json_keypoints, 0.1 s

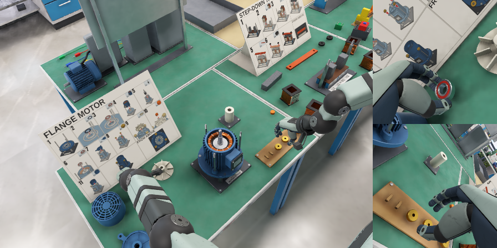R 454 -286 81, 0 -1 -100, 99 -13 0, 36, tips 12 15 104, 20 64 105, 5 64 105, -8 34 55. L 713 206 21, -1 0 -100, -100 0 1, 27, tips 13 -18 104, 20 -60 105, 5 -55 105, -9 -35 49. Base. Camera 179 297 902, 53 -35 -77, -64 -76 -10
{"right": {"points": [454.5, -285.4, 200.8, 426.5, -282.5, 80.8, 482.1, -289.7, 80.8], "thumb": [12.5, 15.2, 104.4], "index": [19.6, 64.0, 105.4], "middle": [5.0, 63.9, 104.8], "ring": [-8.2, 33.9, 55.3]}, "left": {"points": [714.3, 206.7, 141.1, 690.0, 206.0, 21.3, 736.7, 206.1, 21.0], "thumb": [12.6, -18.4, 104.2], "index": [19.8, -60.2, 105.3], "middle": [5.3, -55.2, 104.7], "ring": [-8.6, -34.8, 48.8]}, "base": [0.0, 0.0, 0.000]}

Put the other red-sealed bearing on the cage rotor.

{"right": {"points": [454.0, -285.6, 201.0, 426.0, -282.5, 81.0, 481.9, -289.8, 81.0], "thumb": [12.5, 14.7, 105.1], "index": [19.5, 64.6, 105.4], "middle": [5.8, 64.6, 105.3], "ring": [-8.2, 33.7, 54.9]}, "left": {"points": [707.2, 193.7, 170.2, 691.1, 192.5, 50.2, 722.7, 192.3, 50.1], "thumb": [13.6, -25.5, 103.2], "index": [19.6, -55.2, 104.3], "middle": [5.3, -52.3, 103.7], "ring": [-8.6, -35.8, 46.8]}, "base": [0.0, 0.1, 0.000]}
